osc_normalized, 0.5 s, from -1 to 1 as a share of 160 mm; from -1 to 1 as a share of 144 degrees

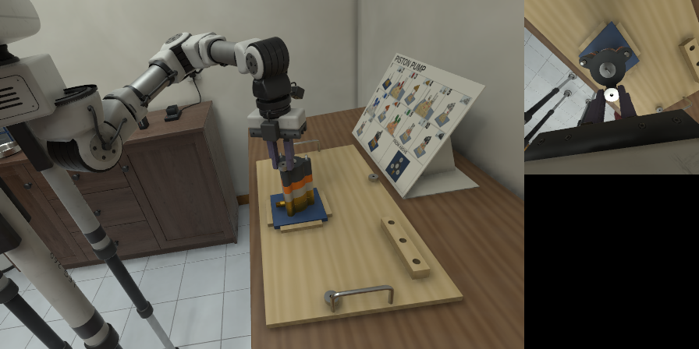R 607 -141 178, 0 0 -100, 65 -76 0, 23. Base. Camera 377 -665 504, 27 81 -52, 90 -41 -17

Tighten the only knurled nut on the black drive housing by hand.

[0.002, 0.002, -0.001, 0.000, 0.000, -0.432, 1.00, 0.000, 0.000, 0.000]
